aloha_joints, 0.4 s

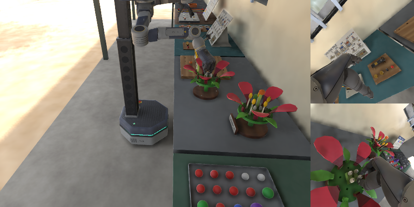R joints 85 75 -89 89 46 -67 55, 478 -528 991, 0 1 -100, 71 -71 -1, 2, tips 16 35 124, 17 58 125, 7 45 63, -10 43 56, -22 42 51. L joints -17 99 82 122 -66 -101 -102, 370 371 1112, -1 0 -100, -100 0 1, 96, tips 15 12 123, 21 -106 124, 4 -106 125, -13 -107 122, -28 -104 102. Torso joints 650. Base. Camera 272 -1591 1519, -8 81 -58, 100 9 -2
[-0.297, 1.723, 1.428, 2.137, -1.151, -1.769, -1.777, 1.00, 0.015, 0.012, 0.123, 0.021, -0.106, 0.124, 0.004, -0.106, 0.125, -0.013, -0.107, 0.122, -0.028, -0.104, 0.102, 1.479, 1.305, -1.554, 1.556, 0.795, -1.176, 0.964, 0.02, 0.016, 0.035, 0.124, 0.017, 0.058, 0.125, 0.007, 0.045, 0.063, -0.010, 0.043, 0.056, -0.022, 0.042, 0.051, 0.650, 0.000, 0.000, 0.000]

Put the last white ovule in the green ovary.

[-0.297, 1.723, 1.428, 2.137, -1.151, -1.769, -1.778, 1.00, 0.015, 0.012, 0.123, 0.021, -0.106, 0.124, 0.004, -0.106, 0.125, -0.013, -0.107, 0.122, -0.028, -0.104, 0.102, 1.494, 1.281, -1.566, 1.577, 0.743, -1.163, 1.004, 0.00, 0.017, 0.046, 0.121, 0.018, 0.048, 0.122, 0.006, 0.045, 0.063, -0.010, 0.043, 0.056, -0.022, 0.042, 0.051, 0.650, 0.000, 0.000, 0.000]
